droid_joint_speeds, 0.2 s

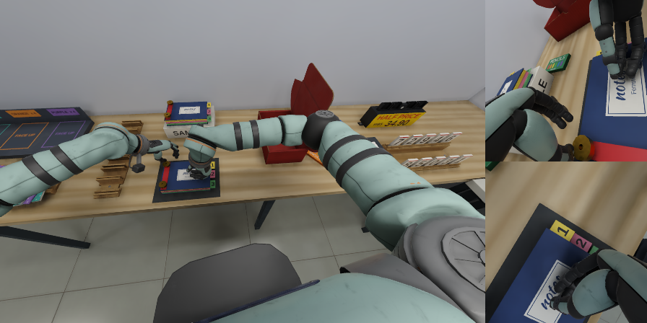R joints 78 29 -76 97 -136 85 -4, 461 63 53, 33 71 -63, -28 -56 -78, 5, tips 13 31 105, 18 48 105, 3 49 106. L joints 63 56 -63 99 88 -54 15, 529 135 54, 0 0 -100, -60 80 0, 24, tips 1 -27 101, 18 -64 105, 4 -64 105. Torso joints 231. Base. Camera 139 -18 544, 54 -17 -82, -25 -97 4

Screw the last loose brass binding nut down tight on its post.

[0.00, -0.01, 0.00, -0.01, 0.00, 0.00, -0.01, 0.76, 0.000, 0.000, 0.000, 0.000, 0.000, 0.000, 0.000, 0.000, 0.000, -0.01, 0.04, 0.02, -0.08, 0.12, 0.02, -0.17, 0.62, 0.027, 0.015, 0.000, 0.000, 0.000, 0.000, 0.000, 0.000, 0.000, 0.000, 0.000, 0.000, 0.00]
